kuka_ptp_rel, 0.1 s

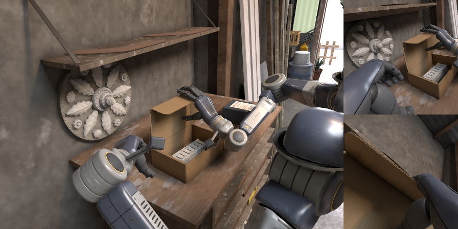R joints 24 77 -116 100 -49 -95 114, 581 -49 191, 99 1 -12, 12 0 99, 96, tips 15 -9 124, 21 102 125, 4 102 125, -13 103 122, -28 106 101. L joints 77 56 -46 100 104 -86 -11, 435 273 179, 6 -57 -82, -81 45 -38, 56, tips 15 -11 125, 21 -82 125, 4 -82 125, -13 -83 122, -27 -85 109. Torso joints 502. Base. Camera 18 609 559, 62 -66 -42, -74 -67 -6

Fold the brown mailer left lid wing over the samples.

R: PTP_REL {A1 -0.06, A2 -0.29, A3 0.15, A4 -0.07, A5 0.68, A6 0.48, A7 -0.27}
R: GRIP(96.0)
R: SET_index({index_x -1.0, index_y 1.0, index_z -0.2})
